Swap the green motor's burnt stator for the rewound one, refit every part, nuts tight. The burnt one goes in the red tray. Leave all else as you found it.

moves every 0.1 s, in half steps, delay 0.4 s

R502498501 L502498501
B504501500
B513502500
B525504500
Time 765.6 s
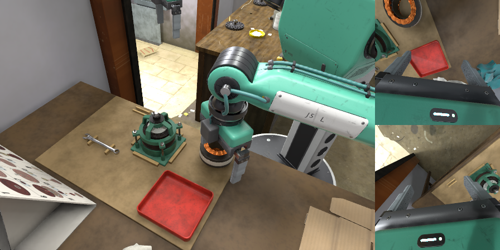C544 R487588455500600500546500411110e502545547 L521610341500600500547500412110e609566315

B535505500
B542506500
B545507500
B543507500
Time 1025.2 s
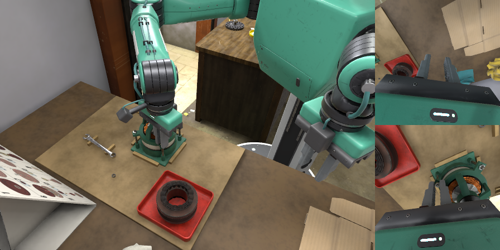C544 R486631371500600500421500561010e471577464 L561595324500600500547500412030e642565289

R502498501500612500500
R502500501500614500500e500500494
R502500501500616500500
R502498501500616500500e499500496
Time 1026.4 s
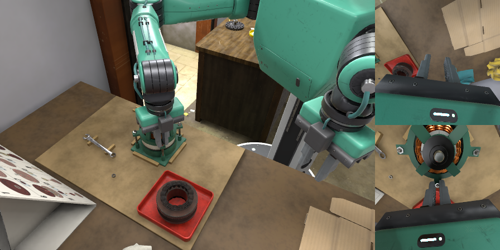C544 R486632372500600500597500524009e471577464 L561595324500600500547500412030e643565289

R500498500498612499500e499502498
R500500500499614502500
R500500500499614502500e499500496
R500500500498614501500
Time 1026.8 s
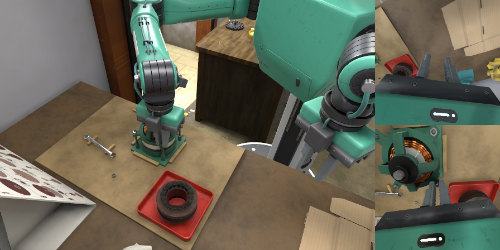C544 R486632372500600500581500442009e471577464 L561595324500600500547500412030e643565289

R500500500498614501500e499502498
R500498500500614500500
R500498500500614500500e499502498
R501498502499614502500
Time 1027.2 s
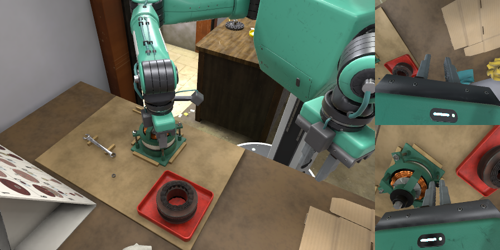C544 R486632371500600500507500400009e471577464 L561595324500600500547500412030e643565289

R501498502499610502500e498500499
R501498502498576501500
R501498502498530499500
R501498502500506500500
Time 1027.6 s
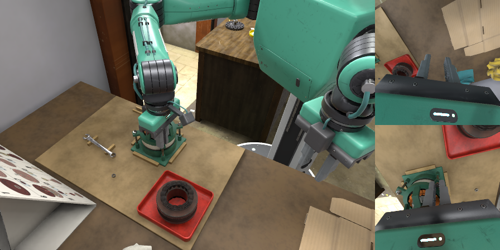C544 R486632371500600500429500430009e471577464 L561595324500600500547500412030e642565289

hold
R501498502500498500508
R501498502500494500500
R501498502500486500500
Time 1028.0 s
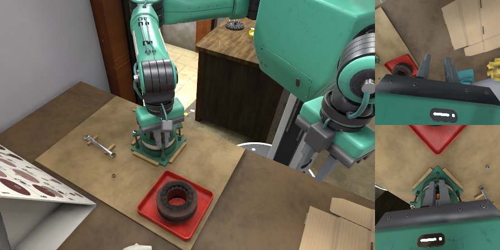C544 R486632371500600500409500458009e471577464 L561595324500600500547500412030e642565289

R501498502500454500500
R501500502500414500500e499500498
R501500502500392500500
R499498502500388500500e499500498
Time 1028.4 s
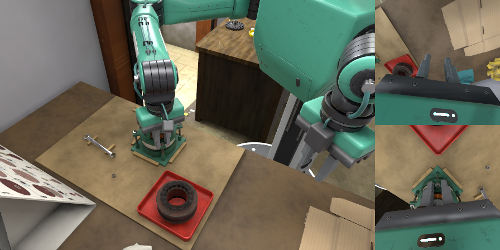C544 R486632371500600500411500453017e471577464 L561595324500600500547500412030e643565289

R499498502501386498500
R501496502501388498500e499502498
R501498502498388499500
R499498504498388499500e498500499
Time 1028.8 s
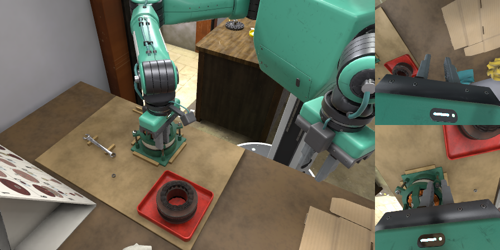C544 R486632371500600500467500406017e471577464 L561595324500600500547500412030e642565289

R501498504500386500500
R501498502500388500500
R502500501500388500500e500500494
R499498502500386500500
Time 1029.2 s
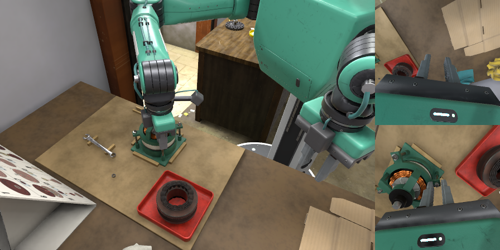C544 R486632371500600500550500413017e471577464 L561595324500600500547500412030e642565289

R501496502500388500500
R501498502500388500500e499500496
R501498502500386500500
R501498502500388500500
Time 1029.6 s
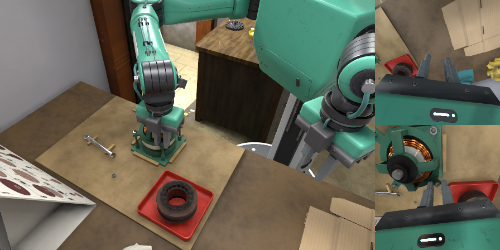C544 R486632371500600500598500482017e471577464 L561595324500600500547500412030e642565289

R501498502500388500500e499500498
R499498502500388500500
R501498502500388500500e499500498
R501498502500388500500
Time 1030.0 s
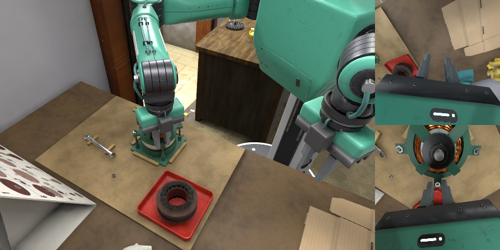C544 R486632371500600500578500563017e471577464 L561595324500600500547500412030e642565289

R499498504500388500500e499500498
R501498504500388500500
R501498502498388499500e499502498
R501498502501390498491
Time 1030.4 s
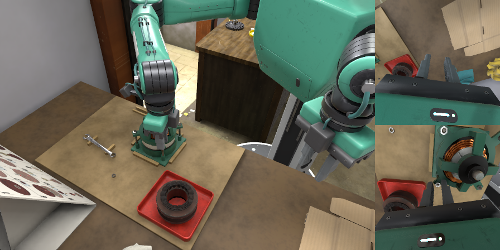C544 R486632371500600500514500599017e471577464 L561595324500600500547500412030e642565289

R501498502500424500500
hold
R501498502500532500500e500500500
R501498502500584500500
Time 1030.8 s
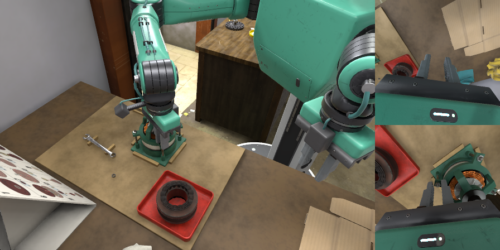C544 R486632371500600500434500576017e471577464 L561595324500600500547500412030e642565289

R501498502500608500500e499500498
R502498501500614500500
R502500501500614500500e499500496
R502500501499614502500
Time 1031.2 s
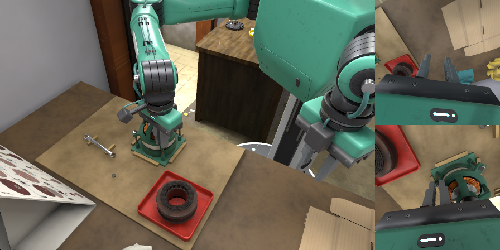C544 R486632371500600500440500580009e471577464 L561595324500600500547500412030e642565289

R502498501499614502500
R502498501498614499500e499502498
R502498501498614499500
R502498501499612502500
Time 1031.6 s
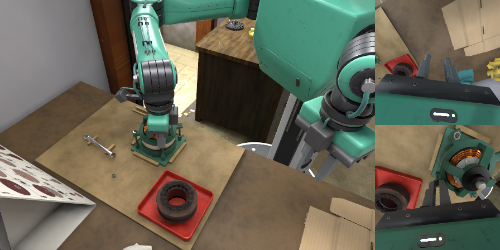C544 R486632371500600500512500599009e471577464 L561595324500600500547500412030e642565289

R502498501499614502500e499500496
R502500501498614499500
R502498501498614499500e499502498
R502498501500612500500
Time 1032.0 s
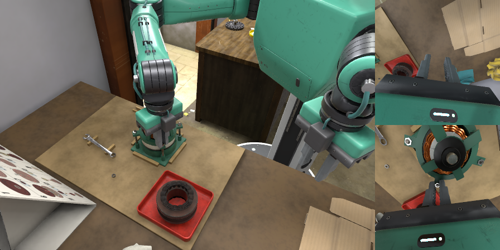C544 R486632372500600500589500545009e471577464 L561595324500600500547500412030e643565289

R502498501500614500500e499500496
R502498501498614501500
R502498501498614501500e499502498
R502498501500614500500
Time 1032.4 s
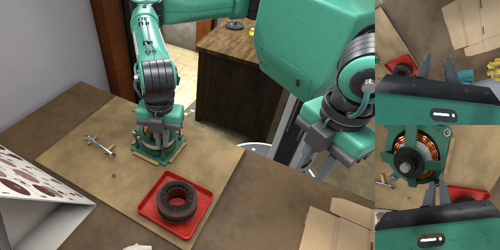C544 R486632372500600500592500461009e471577464 L561595324500600500547500412030e643565289

R502498501500616500500e499500496
R502498501498614501500
R502498501498614501500e499502498
R501498502500614500500
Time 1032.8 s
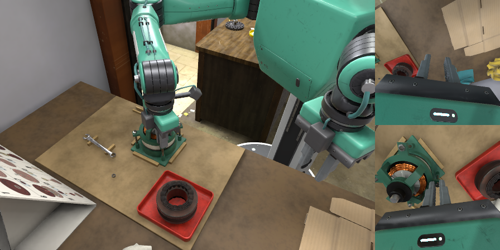C544 R486632371500600500540500408009e471577464 L561595324500600500547500412030e643565289

R501498502500612500500e499502498
R501500502499610502500
R501498502498576501500
R501498502498528499500
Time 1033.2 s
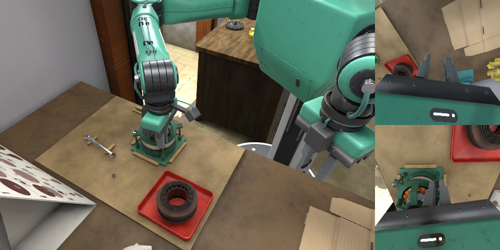C544 R486632371500600500445500416009e471577464 L561595324500600500547500412030e643565289

hold
R501498502500500500500
hold
R501498502500500500508
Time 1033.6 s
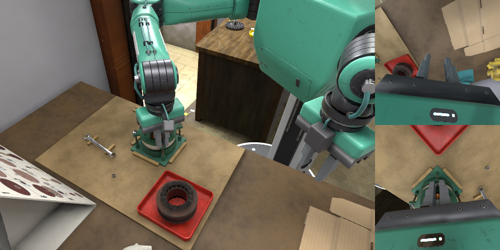C544 R486632371500600500410500457009e471577464 L561595324500600500547500412030e642565289

R501498502500494500500e499496496
R501498502500486500500e501496496
R501498502500454500500
R501500502500414500500
R499500502500392500500e499502498
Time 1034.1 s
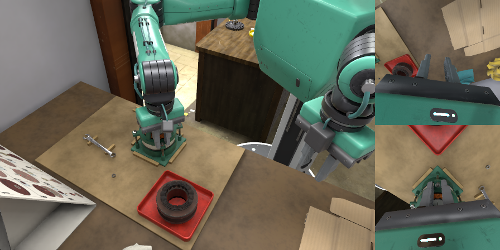C544 R486632371500600500410500456017e471577464 L561595324500600500547500412030e642565289

R499498502500388500500
R501496502501388498500e501500498
R501498502501388498500
R501498502500388500500e499500498
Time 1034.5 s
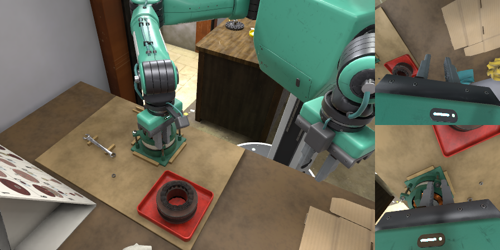C544 R486632371500600500447500415017e471577464 L561595324500600500547500412030e642565289

R501498502500388500500
R501498502500386500500e499500498
R501500502500388500500
R499498502500388500500e499500498
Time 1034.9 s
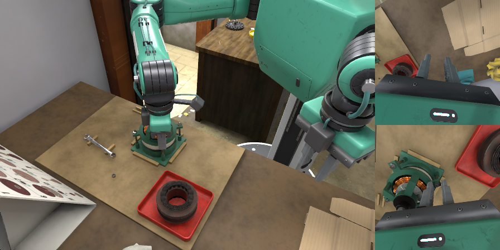C544 R486632371500600500530500405017e471577464 L561595324500600500547500412030e642565289

R499498504501386498500
R501498504500388500500e499500498
R501498502500388500500
R501496502500388500500
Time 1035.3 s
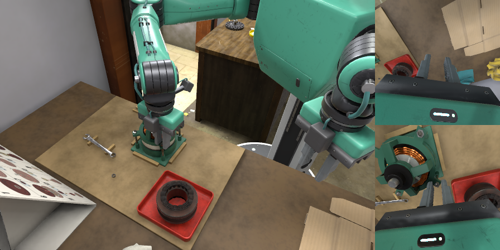C544 R486632371500600500592500461017e471577464 L561595324500600500547500412030e642565289

R501498502500386500500e499500498
R499498502500386500500
R501498502500388500500e499500496
R501500502500388500500
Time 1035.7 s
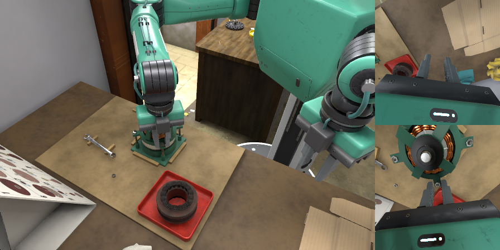C544 R486632371500600500590500544017e471577464 L561595324500600500547500412030e642565289

R501498502500388500500e499500498
R501498502501388498500
R501498502501386498500e499500498
R501498502498386499500
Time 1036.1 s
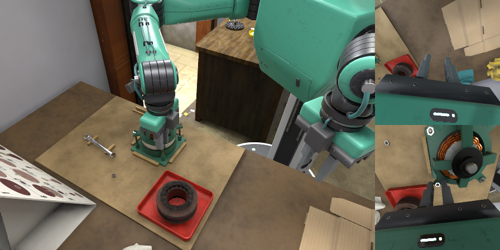C544 R486632371500600500525500597017e471577464 L561595324500600500547500412030e642565289

R499496502498392499491
R499498502500424500500e499500496
hold
R501498502500532500500
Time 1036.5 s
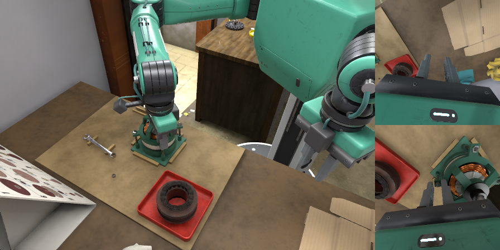C544 R486632371500600500443500582017e471577464 L561595324500600500547500412030e642565289

R501498502500584500500
R501498502499608502497e499500498
R501498502499614502500
R502498501500614500500e499500498
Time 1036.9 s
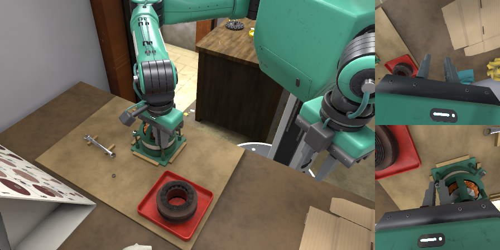C544 R486632371500600500426500567009e471577464 L561595324500600500547500412030e642565289

R502498501500616500500
R502498501499616502500e501500498
R502498501498614501500
R502498501498614499500e499502498
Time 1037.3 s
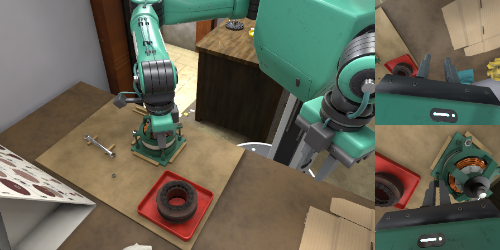C544 R486632371500600500500500600009e471577464 L561595324500600500547500412030e642565289

R502498501500614500500
R502498501500614500500e501502498
R502498499498614501500
R502498499498614501500e499500498
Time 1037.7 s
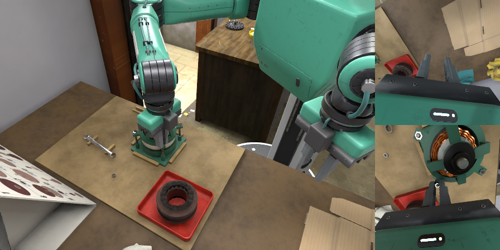C544 R486632372500600500577500563009e471577464 L561595324500600500547500412030e643565289

R502498501498614499500
R502498501500614500500e499502496
R500498500500614500500
R500498500498616501500e500502500
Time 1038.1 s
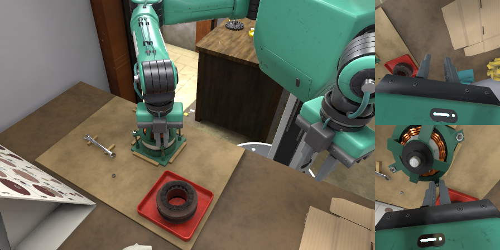C544 R486632372500600500598500481009e471577464 L561595324500600500547500412030e642565289

R500498500498614501500
R500498500499614502500e501500498
R500498500500614500500
R500498500500614500500e500500500
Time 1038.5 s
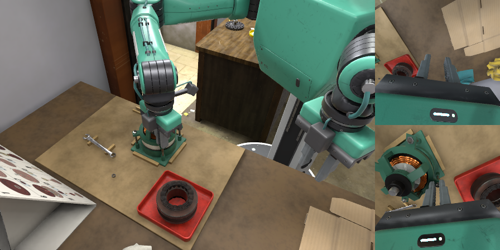C544 R486632372500600500549500413009e471577464 L561595324500600500547500412030e643565289

R499498502499616502500
R499498502499616502500e499500498
R501498502499612502500
R501498502499574502500
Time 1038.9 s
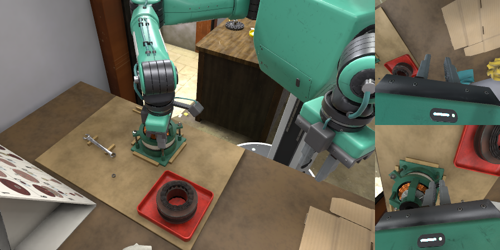C544 R486632371501600500465501406009e471577464 L561595324500600500547500412030e642565289

R501498502498528499500
hold
hold
hold
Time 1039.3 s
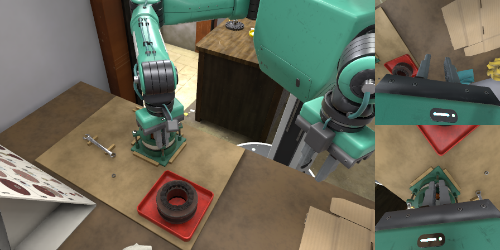C544 R486632371500600500410500456009e471577464 L561595324500600500547500412030e642565289

R501498502500494500508
R501498502500482500500
R501498502500444500500e499496496
R501498502500406500500
R501498502500392500500e501498498
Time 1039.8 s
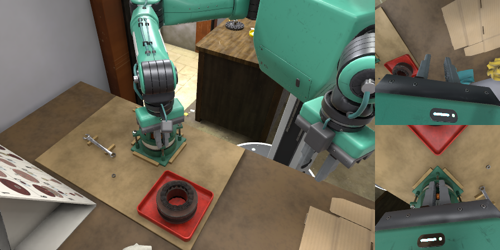C544 R486632371500600500409500458010e471577464 L561595324500600500547500412030e642565289

R501500502500388500500
R499498502500386500500
R501498502500386500500e499502498
R501498502500388500500
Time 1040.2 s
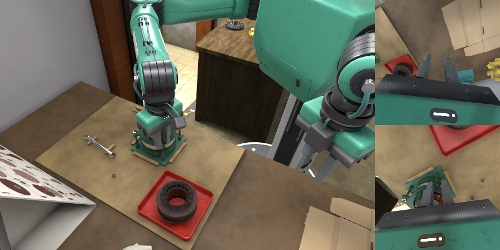C544 R486632371500600500433500426017e471577464 L561595324500600500547500412030e642565289

R499498504500388500500e499500498
R499498502501388498500
R501498502501388498500e499500498
R501500502500388500500
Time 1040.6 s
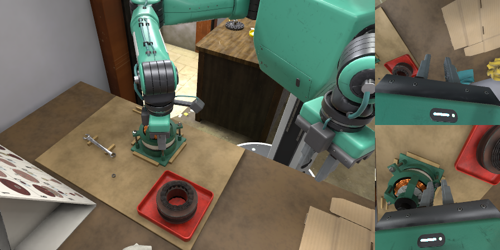C544 R486632371500600500524500403017e471577464 L561595324500600500547500412030e642565289

R501498502500388500500
R501498502500388500500e499500498
R501498502498388499500
R501498502500386500500e501498498
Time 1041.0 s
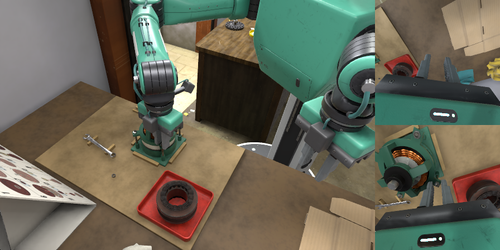C544 R486632371500600500589500454017e471577464 L561595324500600500547500412030e642565289

R501498504500388500500
R499496502500388500500
R499498502500386500500e499500496
R501498502500386500500
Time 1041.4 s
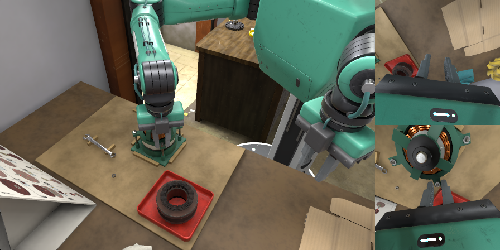C544 R486632371500600500593500538017e471577464 L561595324500600500547500412030e642565289

R501498502500388500500
R501498502500388500500e500502500
R501498502500388500500
R501498502500390500500e501498498
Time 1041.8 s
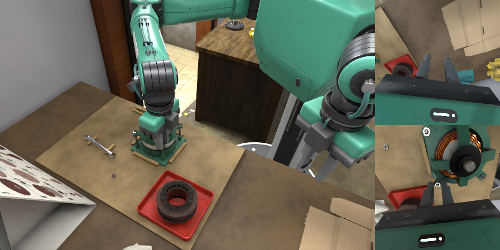C544 R486632371500600500531500595017e471577464 L561595324500600500547500412030e642565289

R501498502501396498483
R499498502500432500500
R501500502498482499500
R501500502498542499500e499500498
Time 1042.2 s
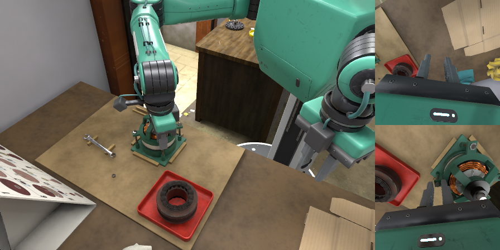C544 R486632371500600500449500586017e471577464 L561595324500600500547500412030e642565289

R501500502500590500500
R501500502500610500500
R501500502500612500500e499502496
R502500501500612500500
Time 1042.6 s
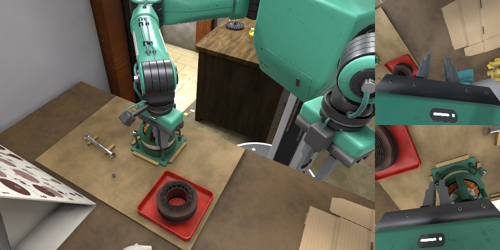C544 R486632371500600500423500564009e471577464 L561595324500600500547500412030e642565289

R502500501500614500500e499500496
R502500501500614500500
R502500501499612502500
R502500501499614502500e501502498
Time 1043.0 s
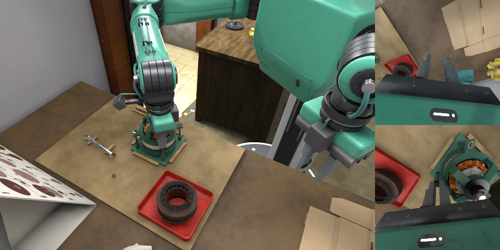C544 R486632371500600500493500600009e471577464 L561595324500600500547500412030e642565289

R502500501500612500500
R502500501498612499500e499500498
R502500501498614499500
R502500501500612500500
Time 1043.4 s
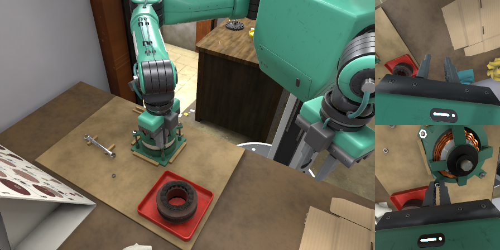C544 R486632372500600500572500569009e471577464 L561595324500600500547500412030e642565289

R502500501500612500500e499502496
R502500501499612502500
R500500500499612502500
R500500500498614501500e499500498
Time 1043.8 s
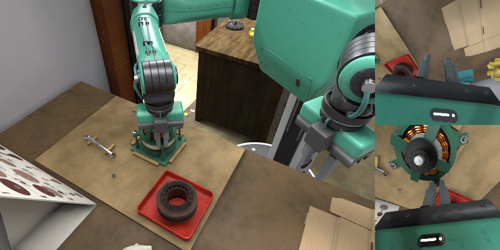C544 R486632372500600500600500501009e471577464 L561595324500600500547500412030e642565289

R500500500498612501500
R500500500498612501500
R500500500500604500500e500502500
R500500500500566500500
